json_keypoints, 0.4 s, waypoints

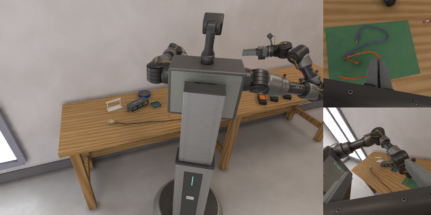R 354 -225 560, 15 97 -19, 97 -19 -18, 110. L 591 43 130, 52 8 -85, 15 -99 0, 2. Base. Camera -942 35 1007, 81 15 -57, 19 -98 0
{"right": {"points": [336.0, -341.5, 583.1, 291.3, -213.0, 571.8, 417.0, -237.2, 548.9]}, "left": {"points": [527.9, 32.8, 231.5, 592.3, 32.0, 129.7, 589.1, 53.4, 129.7]}, "base": [0.0, 0.0, 0.000]}

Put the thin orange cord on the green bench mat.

{"right": {"points": [336.1, -341.3, 583.0, 291.4, -212.9, 571.8, 417.1, -237.0, 548.9]}, "left": {"points": [550.7, -21.7, 169.9, 614.4, -21.0, 67.7, 611.0, -0.9, 67.7]}}
